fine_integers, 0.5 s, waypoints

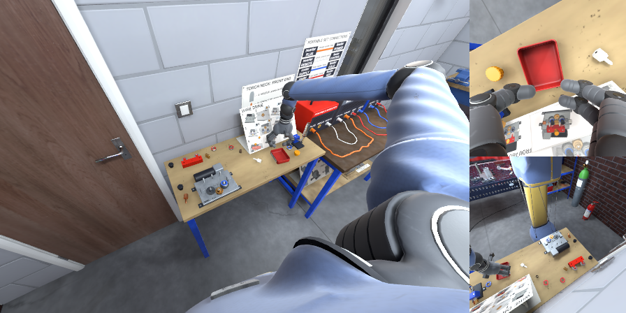R 726 -649 82, -1 1 -100, 44 90 0, 40, tips 0 -32 159, 15 31 161, -15 30 160. Base. Camera 129 -46 815, 62 -30 -72, -44 -90 0
72580,-64920,8231,-7028,-30497,-116,4017,0,-3216,15878,1517,3068,16061,-1517,3034,16019,0,0,0

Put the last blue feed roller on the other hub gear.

74810,-74944,6477,-14931,-27567,46,4029,0,-3242,15877,1517,3079,16052,-1517,3044,16010,1,-3,1
